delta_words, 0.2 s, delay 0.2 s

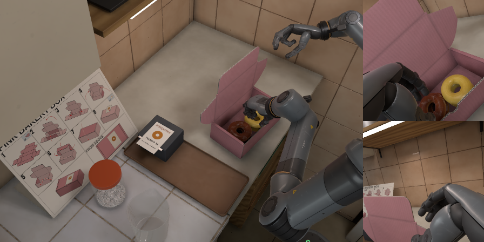R 353 840 993, -63 58 -51, -75 -28 60, 34, tips 17 22 124, 26 72 124, 6 72 125, -13 40 67. L 261 974 800, -2 100 5, 59 5 -80, 32, tips 17 -23 124, 26 -71 125, 6 -72 124, -13 -41 66. Base. Camera 1995, 0 78 63, 100 -1 0

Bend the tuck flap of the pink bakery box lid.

R left 57 up 35 away 8 tipnear 10 cw 2 tipright 1 open 1t500499500i500500500m500501500r500500500 L right 14 up 1 near 12 tipnear 2 ccw 11 open 1t500501500i500500500m500500500r500500500 B500500500
